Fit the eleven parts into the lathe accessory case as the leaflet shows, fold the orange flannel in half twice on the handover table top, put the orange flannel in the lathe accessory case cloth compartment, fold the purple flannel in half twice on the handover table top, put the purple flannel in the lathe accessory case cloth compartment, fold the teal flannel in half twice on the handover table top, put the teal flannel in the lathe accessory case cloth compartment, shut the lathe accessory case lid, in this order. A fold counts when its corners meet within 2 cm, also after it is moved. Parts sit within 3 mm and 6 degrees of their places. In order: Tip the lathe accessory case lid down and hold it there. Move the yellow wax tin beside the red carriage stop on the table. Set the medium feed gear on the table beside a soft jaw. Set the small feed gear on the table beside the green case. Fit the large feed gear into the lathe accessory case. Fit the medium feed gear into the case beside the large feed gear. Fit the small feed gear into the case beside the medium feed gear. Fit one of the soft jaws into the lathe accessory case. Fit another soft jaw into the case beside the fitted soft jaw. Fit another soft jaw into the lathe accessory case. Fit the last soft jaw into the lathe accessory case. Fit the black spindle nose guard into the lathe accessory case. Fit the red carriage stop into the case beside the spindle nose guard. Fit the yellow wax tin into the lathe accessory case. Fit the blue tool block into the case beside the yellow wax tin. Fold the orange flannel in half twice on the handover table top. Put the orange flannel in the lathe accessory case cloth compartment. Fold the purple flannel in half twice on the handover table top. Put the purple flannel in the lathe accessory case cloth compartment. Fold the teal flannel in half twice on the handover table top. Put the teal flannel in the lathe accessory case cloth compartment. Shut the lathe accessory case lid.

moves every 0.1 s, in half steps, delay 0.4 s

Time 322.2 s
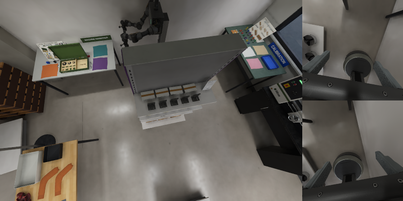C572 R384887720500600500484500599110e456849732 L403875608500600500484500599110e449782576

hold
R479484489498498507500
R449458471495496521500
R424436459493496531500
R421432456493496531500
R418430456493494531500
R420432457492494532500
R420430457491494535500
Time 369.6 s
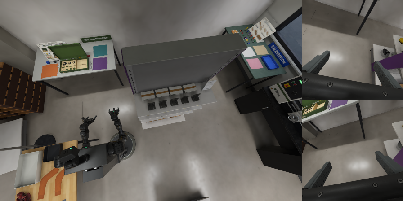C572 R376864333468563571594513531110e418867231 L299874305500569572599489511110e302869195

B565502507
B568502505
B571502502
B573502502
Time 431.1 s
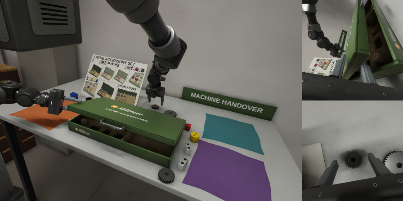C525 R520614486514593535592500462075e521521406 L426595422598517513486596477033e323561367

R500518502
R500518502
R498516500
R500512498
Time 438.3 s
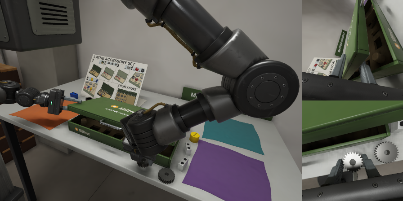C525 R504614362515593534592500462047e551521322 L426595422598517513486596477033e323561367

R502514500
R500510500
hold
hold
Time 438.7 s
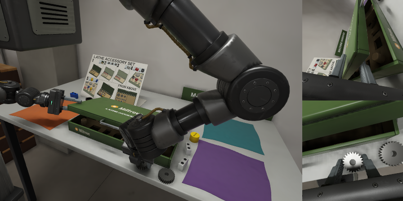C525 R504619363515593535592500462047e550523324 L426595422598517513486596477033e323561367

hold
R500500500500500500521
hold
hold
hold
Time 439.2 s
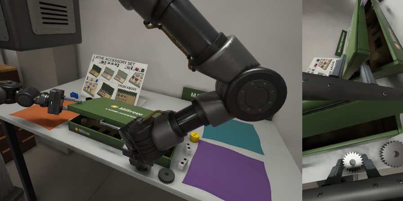C525 R504621363514593535592500462047e550524324 L426595422598517513486596477033e323561367

hold
hold
hold
hold
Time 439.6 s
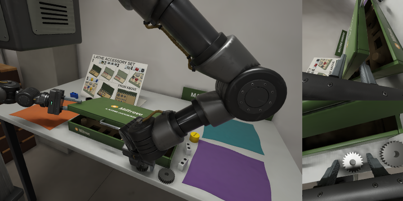C525 R504621363514593535592500462068e550524324 L426595422598517513486596477033e323561367

R500488500
R499476498
R499470496
R506472491
R533476481
R561478467
R580480457
R582480456
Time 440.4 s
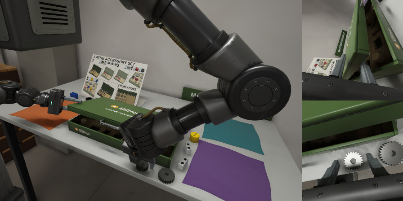C525 R504618363514593534592500462068e550523323 L426595422598517513486596477033e323561367

R584480456
R582480456
R585480454
R581480460
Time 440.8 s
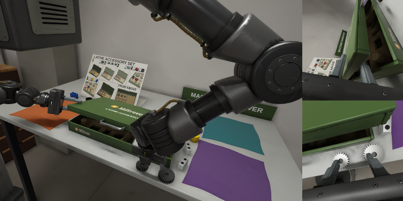C525 R514612357515593535592500462068e557511321 L426595422598517513486596477033e323561367

R576478481
R566478509498500501503
R557476544496500501500
R549474571496500501500
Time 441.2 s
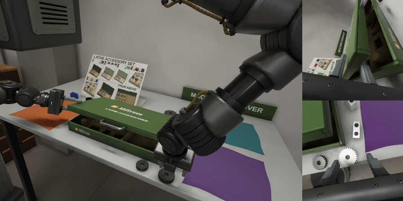C525 R531608348514593535592500462068e563495319 L426595422598517513486596477033e323561367

R545474589495500503500
R542474592493500503500
R541474594493500503500
R541474596493500503500
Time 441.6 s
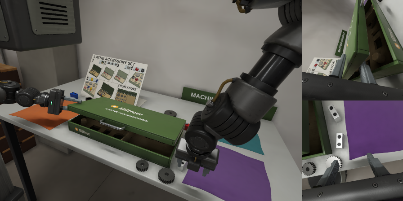C525 R546604349514593533592500462071e566482320 L426595422598517513486596477033e323561367

R541474594493500503503
R541474594493500503500
R540476594493500503500
R536480593493500503500
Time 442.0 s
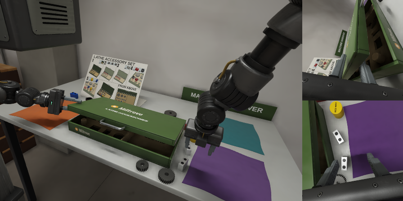C525 R554598368512595530592500462071e567476323 L426595422598517513486596477033e323561367

R527486595493500503500e501542558
R515494594493500503507e498546567
R501502601e492558576
R485512597496500501505e487560581
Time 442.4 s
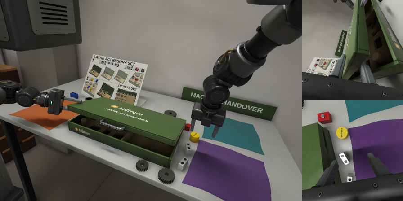C525 R563593387511596526592500462074e567480327 L426595422598517513486596477033e323561367

R475520597496500501500e481560588
R471522598496500501505
R464526598
R464526600496500499505
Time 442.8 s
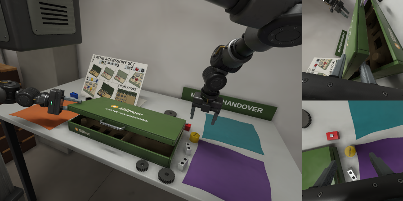C525 R566591407509597522592500461081e567490340 L426595422598517513486596477033e323561367

R464528598496500499500
R467526597498500501504
R468526593498500501500
R470524581
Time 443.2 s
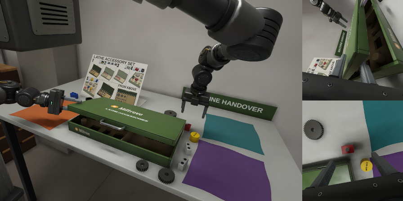C525 R561596427508598520592501462091e562501358 L426595422598517513486596477033e323561367

R472524565498500500500
R474524549
R477524538
R481526530
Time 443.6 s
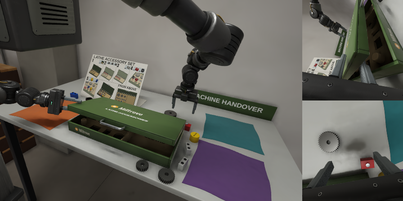C525 R554602447507598517592500462100e552509379 L426595422598517513486596477033e323561366

R481526528
R479526528
R479524528
R479524526
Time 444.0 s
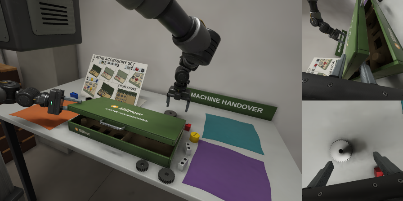C525 R548607458507598516592500462100e542513391 L426595422598517513486596477033e323561366

R488522518
R494520507
R500518500
R500518500
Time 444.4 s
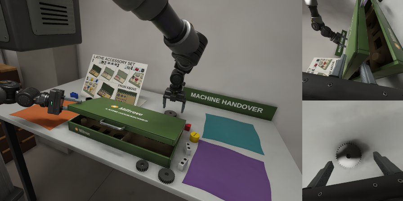C525 R544612464507598516592500462100e535515399 L426595422598517513486596477033e323561366

R500518500
R498518500
R500516500
R500512498
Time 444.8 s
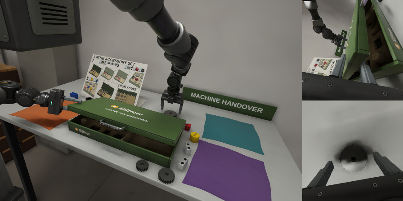C525 R542616466507598516592500462100e529517402 L426595422598517513486596477033e323561366

hold
R500502498
hold
hold
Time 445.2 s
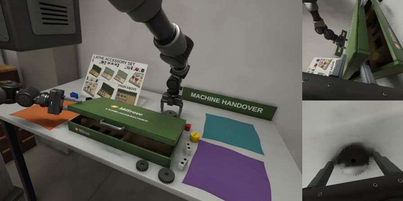C525 R542620466507598516592500461100e526519404 L426595422598517513486596477033e323561367

R500500500500500500460
R500500500500500500460
R500500500500500500460
R500500500500500500460
R500500500500500500460
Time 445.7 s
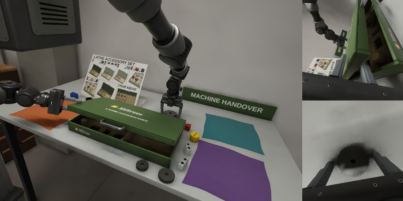C525 R542621466507598516592500462100e525519405 L426595422598517513486596477033e323561367

R500500500500500500490
R500500500500500500490
R500500500500500500490
hold
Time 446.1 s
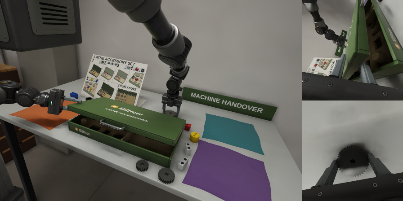C525 R542621466507598516592500462074e525519405 L426595422598517513486596477033e323561367

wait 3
R500484500
R502470499
R515454489
R528446476e563470461
R542438461
R550438454
R559448448
